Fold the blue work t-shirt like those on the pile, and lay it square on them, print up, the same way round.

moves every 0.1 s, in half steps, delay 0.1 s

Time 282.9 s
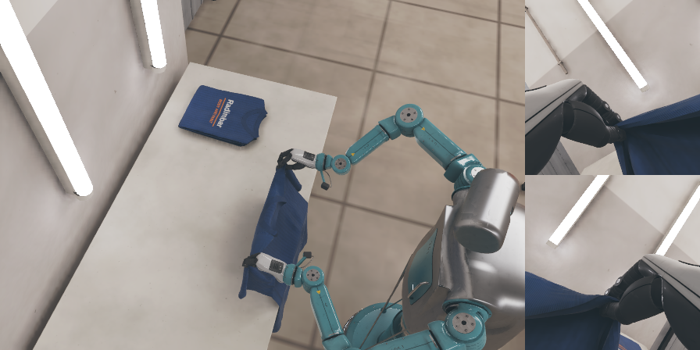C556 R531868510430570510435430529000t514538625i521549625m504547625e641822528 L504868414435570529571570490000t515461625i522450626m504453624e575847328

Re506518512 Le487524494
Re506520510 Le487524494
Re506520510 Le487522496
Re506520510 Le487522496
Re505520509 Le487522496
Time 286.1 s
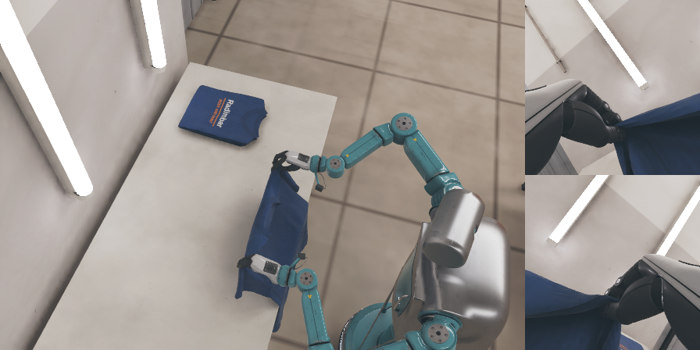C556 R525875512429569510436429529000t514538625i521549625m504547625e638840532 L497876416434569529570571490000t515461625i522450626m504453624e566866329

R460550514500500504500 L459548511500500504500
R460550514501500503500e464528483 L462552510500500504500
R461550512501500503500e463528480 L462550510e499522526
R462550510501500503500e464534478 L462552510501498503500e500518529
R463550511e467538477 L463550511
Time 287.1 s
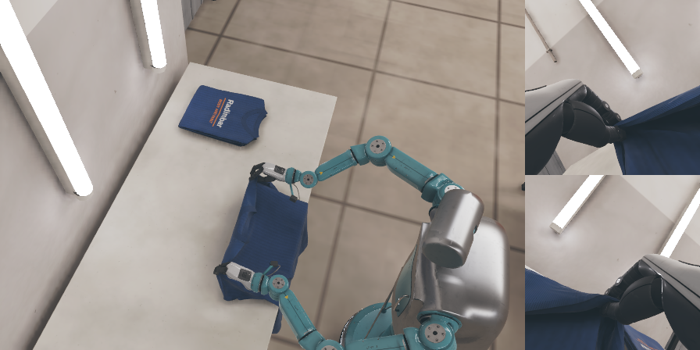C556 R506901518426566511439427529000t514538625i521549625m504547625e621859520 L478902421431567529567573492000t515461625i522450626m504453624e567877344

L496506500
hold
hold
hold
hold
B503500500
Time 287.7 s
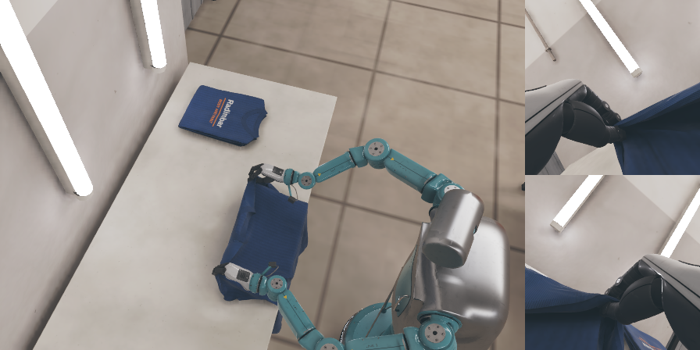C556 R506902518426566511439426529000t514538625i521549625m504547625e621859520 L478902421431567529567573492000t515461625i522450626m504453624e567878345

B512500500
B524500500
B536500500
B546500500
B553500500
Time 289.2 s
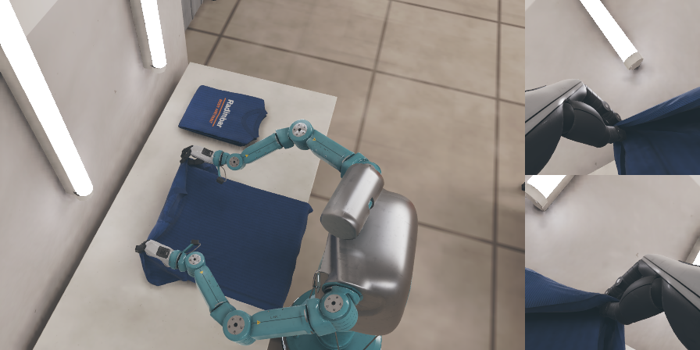C556 R435902539426566511438427529000t514538625i521549625m504547625e551859540 L407903442431567529568573492000t515461625i522450626m504453624e498878365

hold
hold
hold
hold
hold
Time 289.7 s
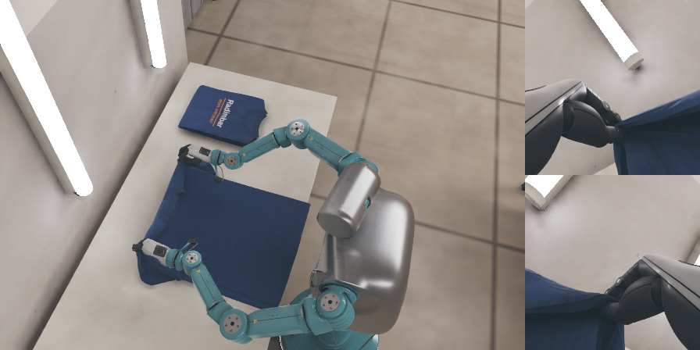C556 R435902539426566511439426529000t514538625i521549625m504547625e550859540 L407902442431566529567573492000t515461625i522450626m504453624e497878365

hold
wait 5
R503500499 L503500499
R505500498 L505500498 B502500500
R511500496 L511500496 B505500500
R515500496 L516500494 B509500500
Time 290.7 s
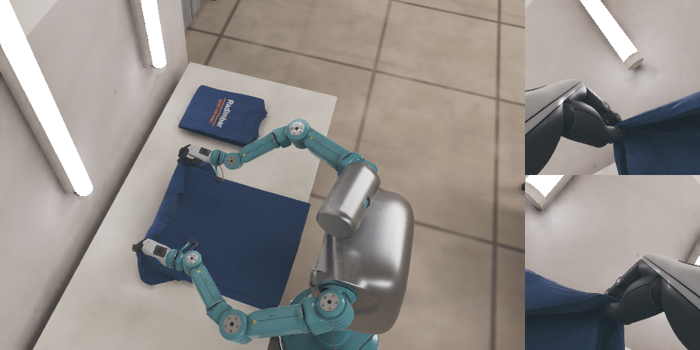C556 R435902539426566511439426529000t514538625i521549625m504547625e550859542 L407902442431566529567573492000t515461625i522450626m504453624e496878365

R520500494 L520502494 B511500500
R523500493 L523500493 B513500500
R528500493 L526500492 B513500500
R526500492 L525500490 B513500500
R526500492 L526500492 B513500500
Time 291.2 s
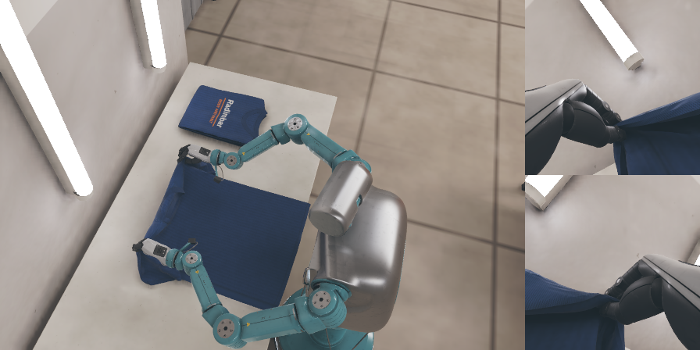C556 R435902539426566512439426529000t514538625i521549625m504547625e548858548 L407902442431567529567573492000t515461625i522450626m504453624e491879361

R523500493 L521500493 B512500500
R518502495e510492507 L518500495 B509500500
R512500494 L513500495 B506500500
R508498497
hold
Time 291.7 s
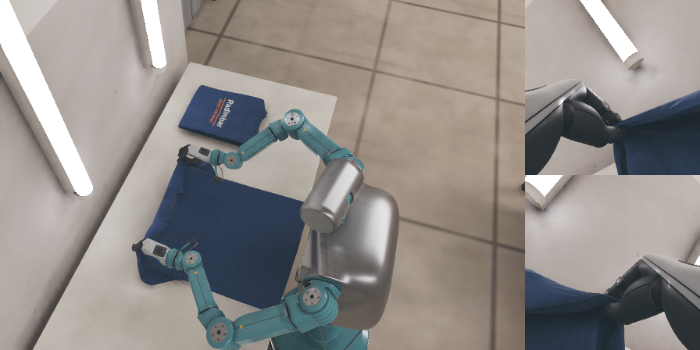C556 R435902539426566511439426529000t514538625i521549625m504547625e546857551 L407902442431566529567573492000t515461625i522450626m504453624e487880359

hold
hold
hold
hold
R500498500
L500498500
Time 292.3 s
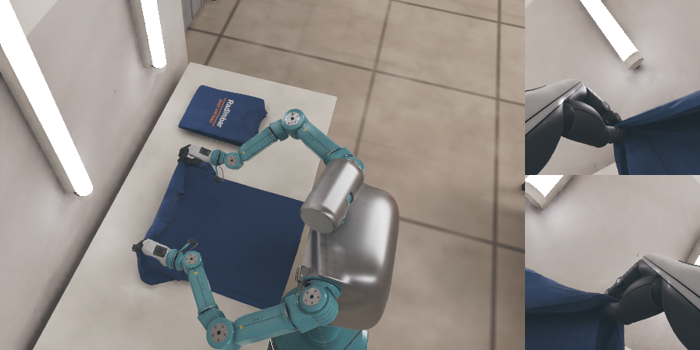C556 R435902539426566511439426529000t514538625i521549625m504547625e547857551 L407902442431566529567573492000t515461625i522450626m504453624e487880359

R500496500e501504507 L500496500e494508495
Re503510512 Le488516492
Re504514515 Le486520491
Re504514515 Le485520490
R502498501e504516515 L501498498e485522490
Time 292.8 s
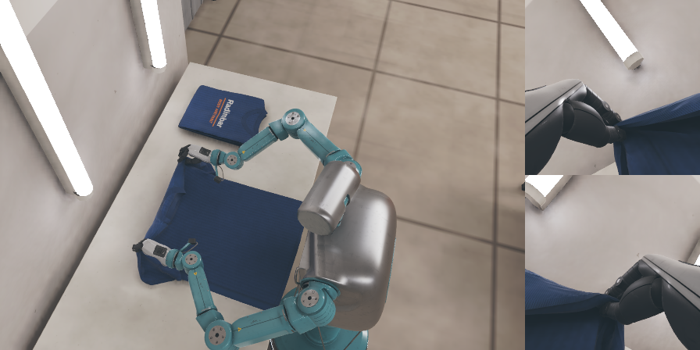C556 R435902539426566511439427529000t514538625i521549625m504547625e547860553 L407902442431567529568573492000t515461625i522450626m504453624e485884358

R500502500e503518512 Le486520493
Re502514510 L500500500e489518495
R501500498 L500502500e493512497
L500502500e496506498
R500500500
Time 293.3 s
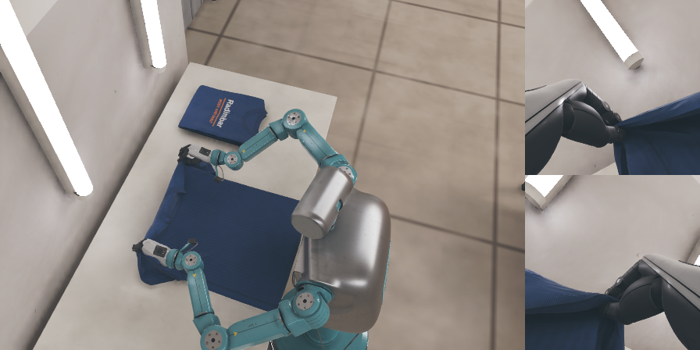C556 R435902539426566511439426529000t514538625i521549625m504547625e548863556 L407902442431566529567573492000t515461625i522450626m504453624e482888356

hold
hold
hold
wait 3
R497500501499500493500 L498500499496500494500
R497500501498498486500 L497500501494502486500
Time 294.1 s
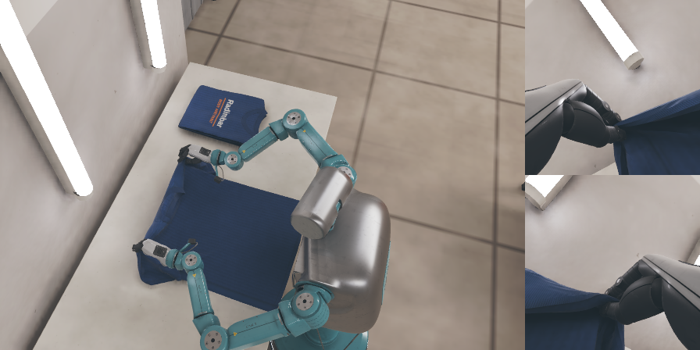C556 R435902539426567511438427529000t514538625i521549625m504547625e547863556 L407903442432567529568573491000t515461625i522450626m504453624e482888356

R496500500497496479500 L495500502493504479500
R495504502495496473500 L495502502490504475500
R492506503495498469500 L492504503489504472500
R490508502495498469500 L492508503487504472500
R490510502495496469500 L492510503489504472500
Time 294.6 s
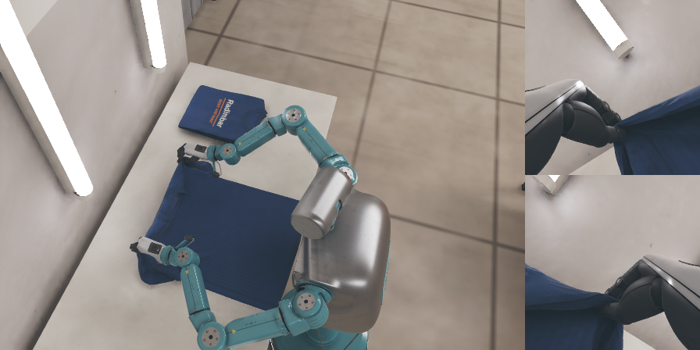C556 R434904539443582507422444529000t514539625i521549625m504547625e544853553 L406904442449582524581556484000t515461625i522450626m504453624e479880358

R490512502495496469500 L491510505489504472500
R488512501494498471500 L488512506489504472500
R488514503492498470500e464466465 L488514503487502472500
R487518505493498468500e464482465 L487518505487502472500e489472537
R485522504495498469500e461500466 L486522506490502471500e493474543
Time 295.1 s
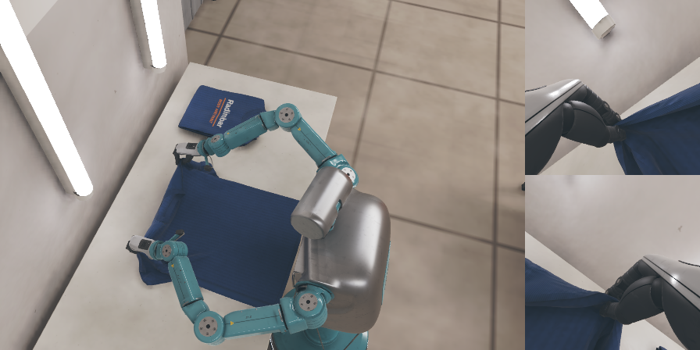C556 R432908540468595501409470529000t514539625i521549625m504547625e535844545 L404908443473595516592531476000t515460625i522450626m504453624e476873366

R483526503494498471500e460520467 L484528506490502471500
R481532502494498471500e456544468 L484530506489502472500
R481538502496498471500e456556463 L483534507488502474500
R484538501496498476500 L483534507491502478500
R487538500498498486500 L486536506
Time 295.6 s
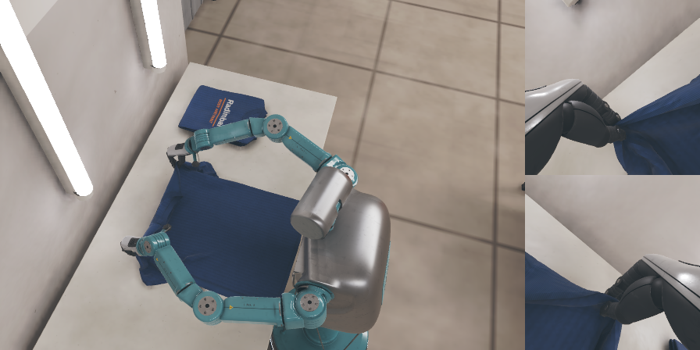C556 R428916540495600496404496528000t514539625i522550625m504547625e524854535 L401916444498600506596503472000t515460625i522450626m504452624e476870383

R488538503 L487538505
R485540504500500500500 L485542504498500499500
R485540504 L486540506
R486534502 L488534507
R489526499 L489528504
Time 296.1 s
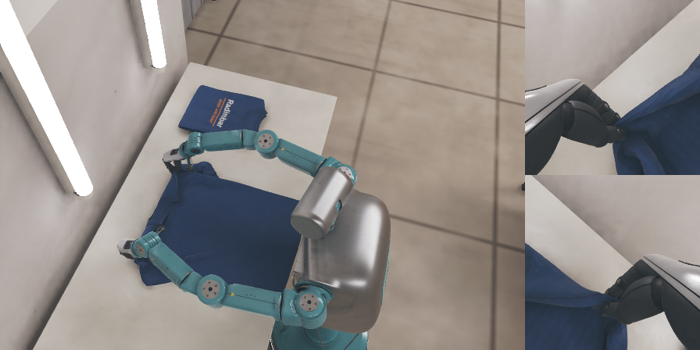C556 R425927541499600495404500528000t514539625i522550625m504547625e518865527 L397926446502600505596499472000t515460625i522450626m504452624e478873394

R496514500 L496516500
hold
hold
hold
hold
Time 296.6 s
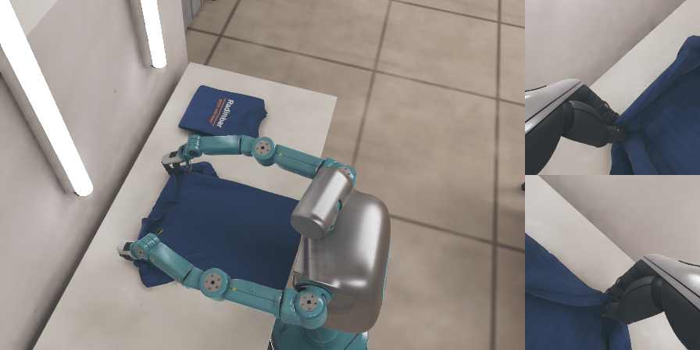C556 R424929541499600495404500528000t514539625i522550625m504547625e518867525 L396929446502600505596500472000t515460625i522450626m504452624e479873397

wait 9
R500502500i496473485
Rt505526487i498484492m501497496 Lt503472487i497516492m501501498
Rt502497499i500511501m500520502 Lt501503498i499490500m500480502
Rt501472500i500532500m500530501 Lt500529500i500472501m500468502
Rt502466500i500535499m500533500 Lt500535500i500470500m500465501
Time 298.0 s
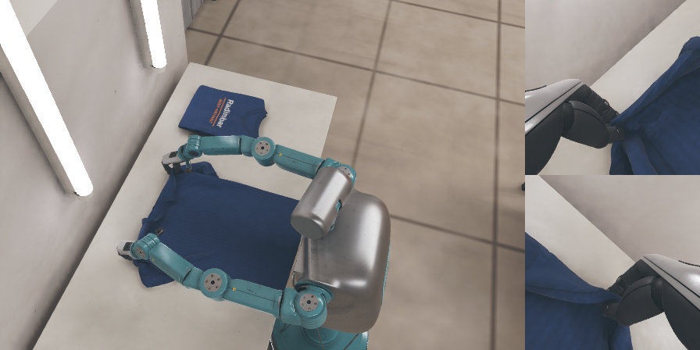C556 R424929541499600495404500528012t515535624i521560626m504564626e517867525 L396929446502600505596500472011t515464624i522440626m504436626e479873397

Rm500521499 Lt500530500i499475499m500478499
Rt500487499i500511499m500511499 Lt500513499i499487498m500491499
Rt500497500 Lt500503499i499494499
Li500498500
Ri500499500
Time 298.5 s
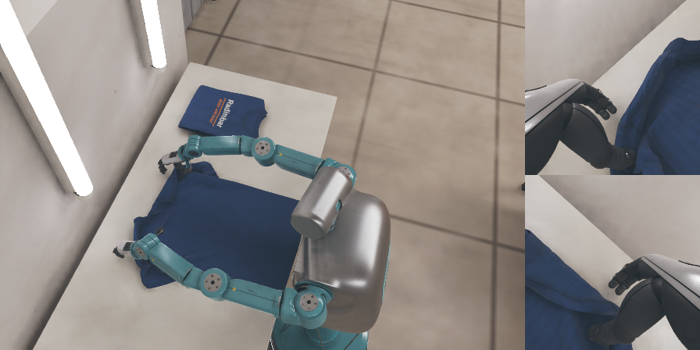C556 R424929541499600495404500528063t515508624i521585625m504586625e517867525 L396929446502600505596500472062t515492624i521415625m504414625e479873397

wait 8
R497496496502500505500 L500496500501500503500
R496496489503500512500 L500492500
R496494485505502518500 L501486498501500503500
R493494481506502520500 L501480498502500505500
R491492478505500522500 L501478494502498505500
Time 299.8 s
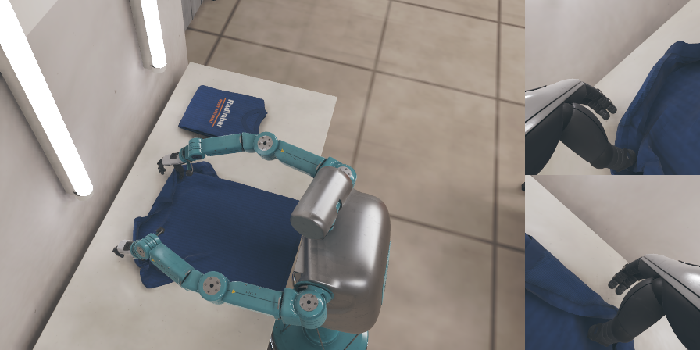C556 R422928539489599498405490528063t515508624i521585625m504586625e521862531 L396927446499600505596502472062t515492624i521415625m504414625e478874392

R489494477505500522500e509488513 L503478495502498505500
R485494480505502522500e508504511 L503474495502500505500
R481492480507502523500 L503472490
R475490479507502523500 L505470485503500504500
R472490480505502522500 L509468482502500505500
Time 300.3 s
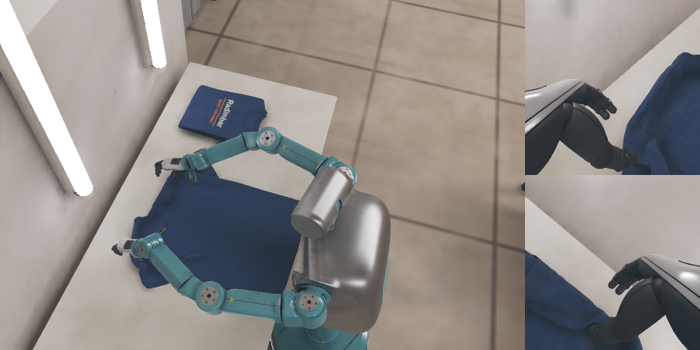C556 R418926533469595504409469528063t515508624i521585625m504586625e522863533 L397920444495600507596507473062t515492624i521415625m504414625e476872382

R470492483505500522500 L508468479500500504500
R470492488507500521500 L507468481501500503500e498486463
R473494491507502521500 L506472478501500503500e497482465
R472492493506502520500 L507474477
R470492497507502519500 L508474475
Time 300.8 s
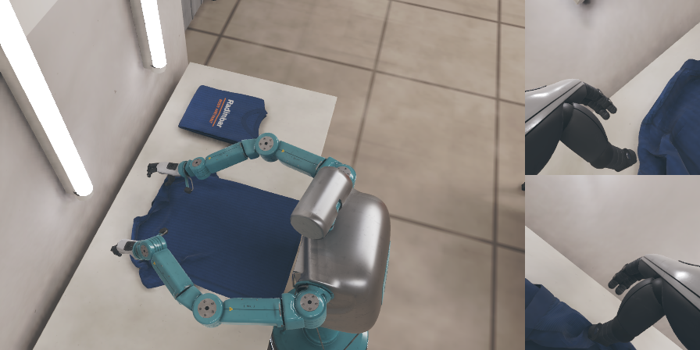C556 R409924529451587509417450527063t515508624i521585625m504586625e521872529 L399912438491599508596511473062t515492624i521415625m504414625e475869372

R470494497507500519500 L506474474498500499500
R475494497505500518500 L505476471
R480492499505502518500 L507478472
R489488499506502516500 L507480472498500499500
R496486500504500511500 L506482474
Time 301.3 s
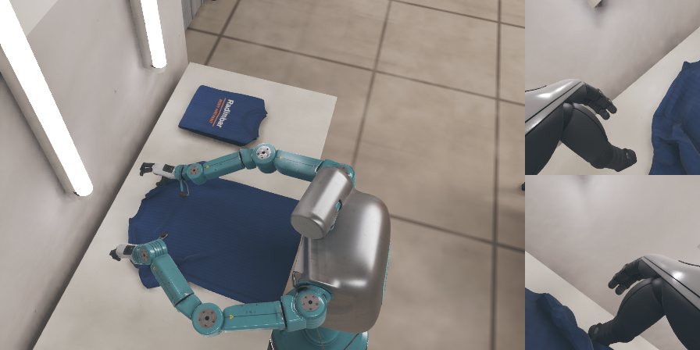C556 R402921529438577513427436525063t515508624i521585625m504586625e519879524 L401905431491599507596511473062t515492624i521415625m504414625e475866364

R499480502501500507500 L508482475497500501500
R502476505 L508482475497500501500
R505470507 L506484474498500499500
R507466508 L506486474496500498500
R511462510e510466529 L508486475
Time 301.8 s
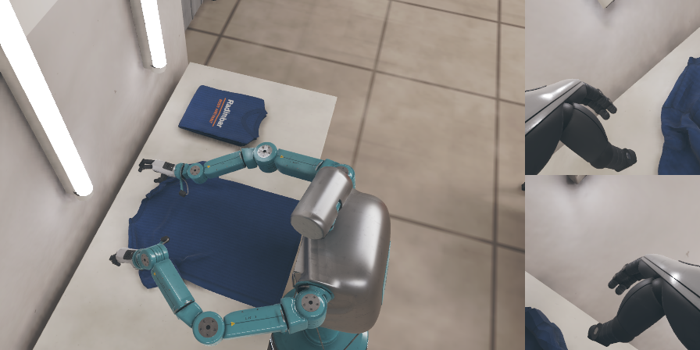C556 R403915530434574514430433524063t515508624i521585625m504586625e521876528 L402901424491599505596510473062t515492624i521415625m504414625e476865358

R514460511 L507488477498500499500
R514464511 L507492481498500499500
R512474508 L505494485
R507486503 L502496492498500499500
hold
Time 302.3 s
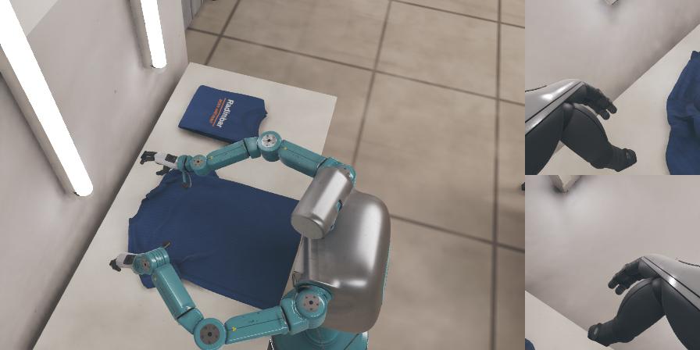C556 R406906532434574514430433524063t515508624i521585625m504586625e524870535 L404898419491600503596509472062t515492624i521415625m504414625e477864354

hold
hold
hold
Re502514501
Re506530501
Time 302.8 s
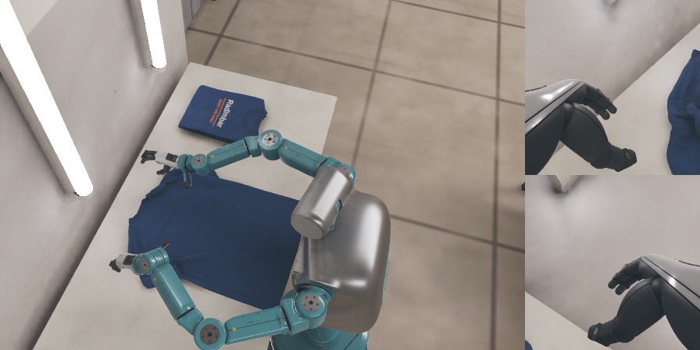C556 R406906532434574514430433524063t515508624i521585625m504586625e524871535 L404898419492600502596509473062t515492624i521415625m504414625e477864354

Re509540500
Re508540497
Re507540495
Re506540492
Re505540489
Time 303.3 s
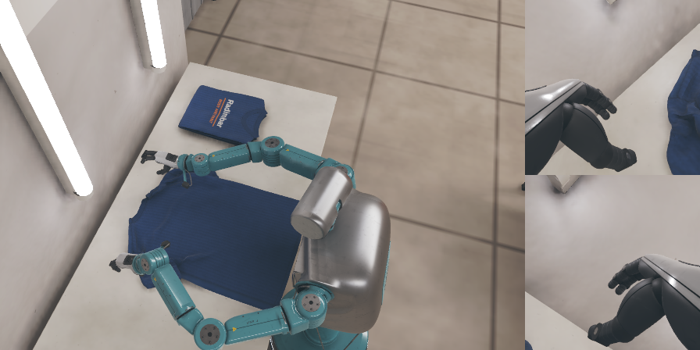C556 R406906532435574514430433524063t515508624i521585625m504586625e526881534 L404898419492600502596509472062t515492624i521415625m504414625e477864354

Re503538484
Re502538481
Re501538479
R500500500e501536476 L500502500
Re500534473
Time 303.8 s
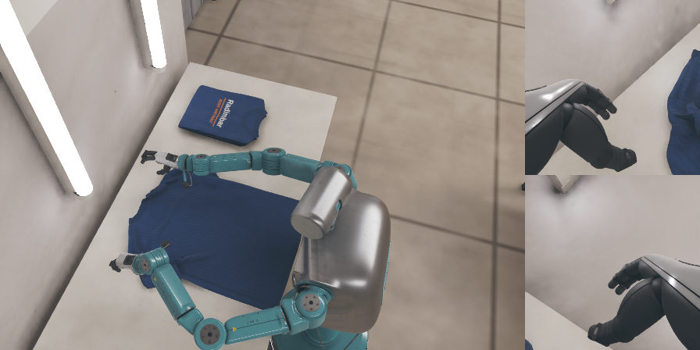C556 R406906532435574514430433524063t515508624i521585625m504586625e527891529 L404898419492600502596509472062t515492624i521415625m504414625e477864354

Re499532470
Re497530470
Re497526470
R508494511502496496500e504512495 L503498495500502500500
R521484526502492492500 L505496489500506500500
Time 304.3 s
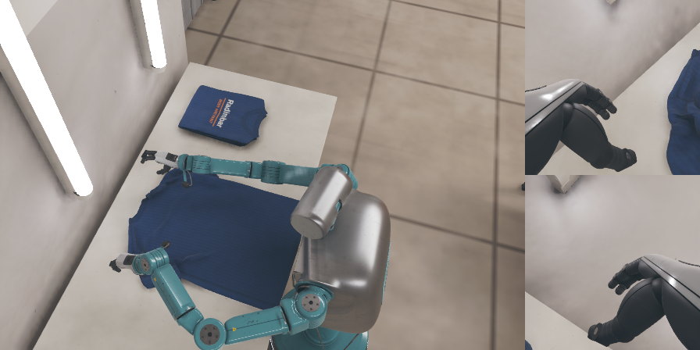C556 R407905533435575514429434523063t515508624i521585625m504586625e527898523 L404898418492600502596509472062t515492624i521415625m504414625e477864354

R535472539501486485500 L510496483499510497500
R544468546501482480500 L512496479499512497500
R552466549501480480500 L514494476499514497500
R553468548501478479500 L514494476499514497500
R553472546500478478500 L514496476499514497500
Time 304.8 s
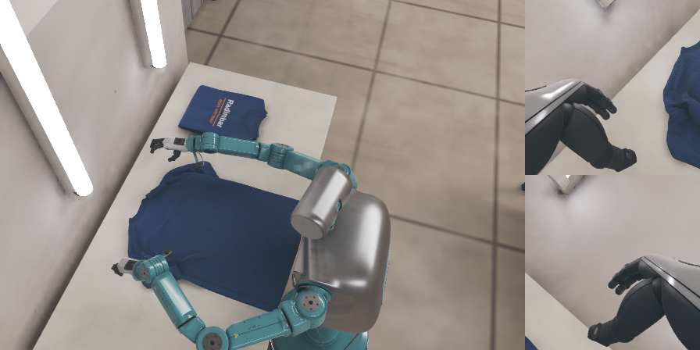C556 R419898545447584506416446510063t515508624i521585625m504586625e535887541 L408897412494600502592507461062t515492624i521415625m504414625e480864347

R553474541500478478500 L514496476499514497500
R553480537500478478500 L515496478499514497500
R552484534499480479500 L515496478499514497500
R554490531501478480500 L515498478499514497500
R554494526503476479500 L518498477499516497500e512494475
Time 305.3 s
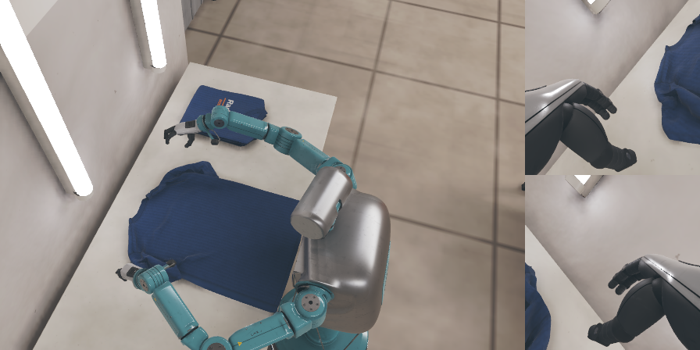C556 R434893554464593497407464492063t515508624i521585625m504586625e541878549 L412896406496600502586505449062t515492624i521415625m504414625e482864341

R555496524505476480500 L518496477499520497500
R555498524504476482500 L518496477499522497500
R556500522506476483500 L519498480498522499500
R556500518506474483500 L519498480498524499500
R558502517507474481500 L519498480499524497500
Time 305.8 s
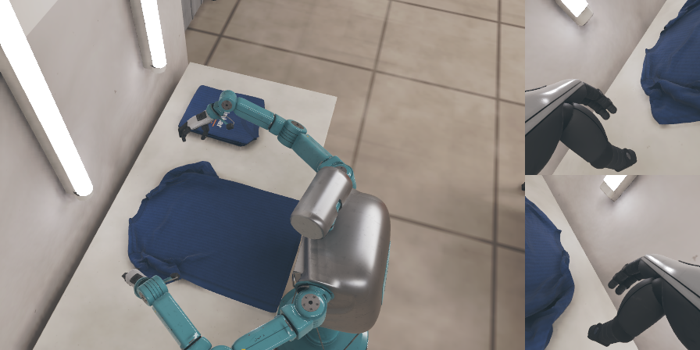C556 R450893560480598496407480468063t515508624i521585625m504586625e545874553 L417895401498600501574503433062t515492624i521415625m504414625e486863335

R559502515505476480500 L519498480499522497500
R559502511505476480500 L520498481496522498500
R558504508506476483500 L522498482498522499500
R550504506505478485500 L519498483499520497500
R540504504504482487500 L515500487499516497500
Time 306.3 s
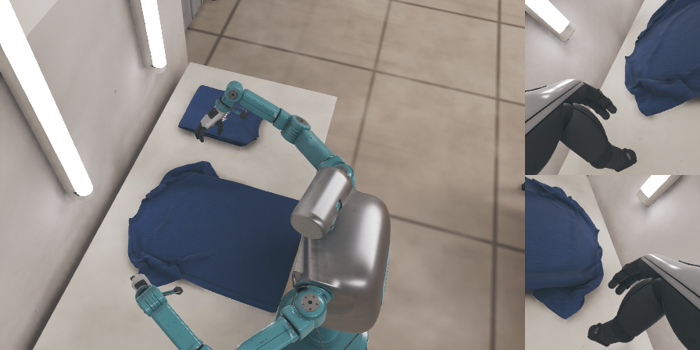C556 R466894563497600499415497448063t515508624i521585625m504586625e548871555 L422894396499600500559501419062t515492624i521415625m504414625e488864331

R523502502 L508500493
L504500497500502500500
hold
hold
R494510495500496500500t500505500i500495500m500495500 L493508514500504500500t500494500i500505500m500504500
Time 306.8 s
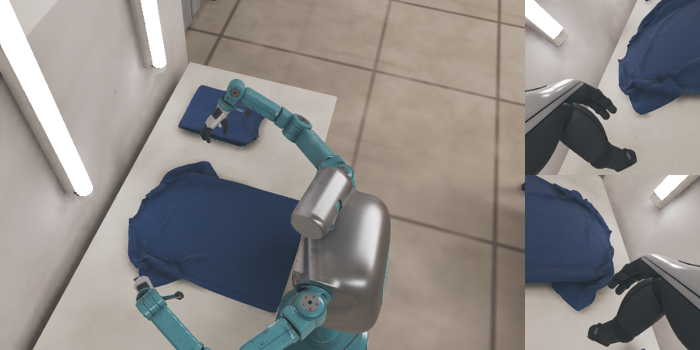C556 R469894564500600500417500444063t515508624i521585625m504586625e549870556 L423894395500600500556500417062t515492624i521415625m504414625e489864330

R486520489500494500500i500494500 L487518531500510500500m500505500
R477532487500490500500t500505500m500495500 L482532547500516500500t500494501i500505500m500505500
R476540486500488500500t500504500i500495500m500495500 L481540553500518500500t500496500i500505500m500505500
R477546484500488500500t500504500m500495500 L481544553500520500500t500500501i500501500m500501500
R478548485500488500500t500504500 L483546549500520500500t500491499i500506499m500503499
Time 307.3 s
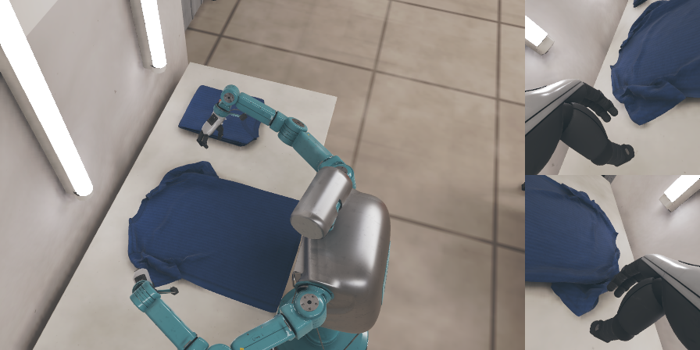C556 R464903560500600500422500437048t515514624i521577625m504578625e543873552 L419903406500600500544500410049t515485624i521422625m504421625e483868341

R480550486500488500500t500507499i500495499 L485550544500520500500t500499500i500502500m500502500
R482552487500488500500t500501500i500499500 L487552540500520500500t500493499i500505500m500503500e483514549
R486554489500488500500t500505500i500496500m500498500 L487554536500520500500t500502500i500499500
R488556492500488500500t500498501i500502501m500501500 L490556531499520502500i500499500m500501500
R492560494t500499500m500501500 L492560525
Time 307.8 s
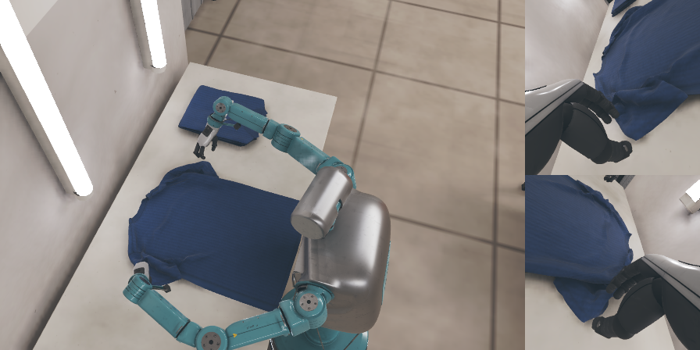C556 R459917557500600500430500428040t516520624i521574625m504575625e536876546 L416917417500600500526500403042t515481624i521424625m504424625e478873354

R492558494m500501500 L492558521
R495552496 L495552515500500500500
R496540498 L497540510
R498522499 L500522504
R500508500
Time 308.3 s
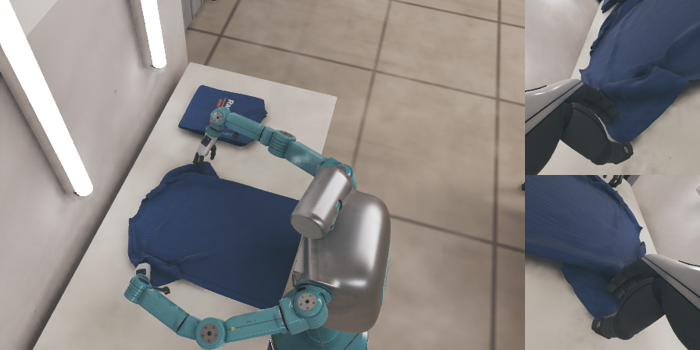C556 R458929556500600500431500428044t515518624i521576626m504577625e534879543 L414929420500600500524500403044t515482624i521424625m504424625e478878360

L500500500
hold
L500502500
R500506500 L500506500
R500510500 L500512500
R500510500 L500514500
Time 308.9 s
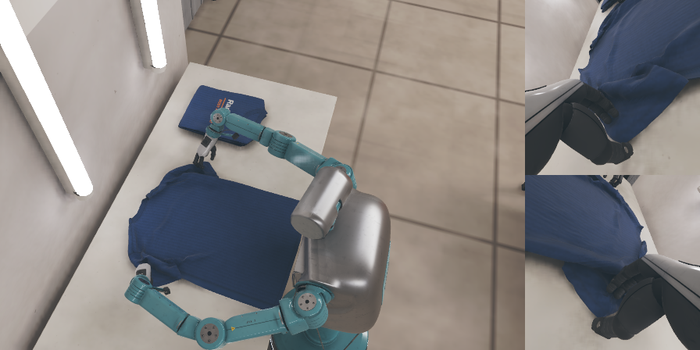C556 R458930556500600500431500428044t515518624i521576626m504577625e534880543 L414930420500600500524500403044t515482624i521424625m504424625e478879360

R500508500 L500514500
R500508500 L500510500
R500506500 L500508500
R500506500 L500508500
hold
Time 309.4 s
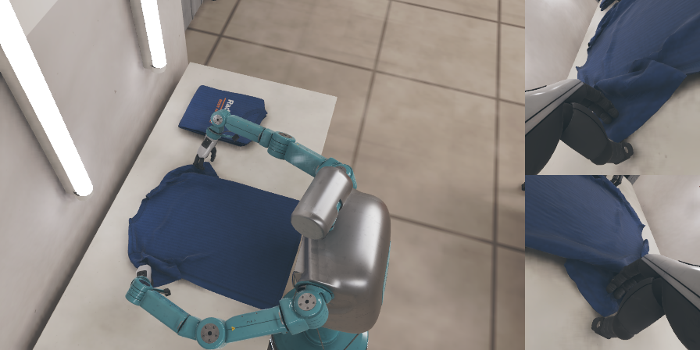C556 R458932556500600500431500428044t515518624i521576626m504576625e534880542 L414932420500600500524500403044t515482624i521424625m504424625e478880361

R500506500
R500506500501500498500 Lm500499501
Li500499501
hold
Lm500498501
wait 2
Rt500503500i500497500m500498501 Lt500498500i500503500m500502500
Rt500505500i500494500m500496501 Lt500495500i500506500m500505500
Rm500496500 Li500506500m500505500
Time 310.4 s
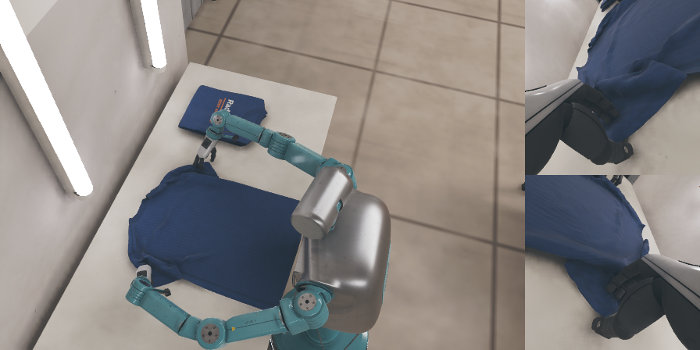C556 R458932556500600500431500428039t515520624i521574626m504575625e534880542 L414932421500600501524501403040t515481624i521426626m504426625e478880361

Rt500504500i500494500m500495500 Lt500496500i500506500m500505500
Rt500504500i500494500m500495500 Lt500497500i500507500m500505500
Ri500494500 L501506498t500497500i500507500m500505500
Rt500504500i500494500m500496501 Lt500496500i500507499m500505500
Rt500504500i500494500m500496501 Lt500496500i500507499m500505500
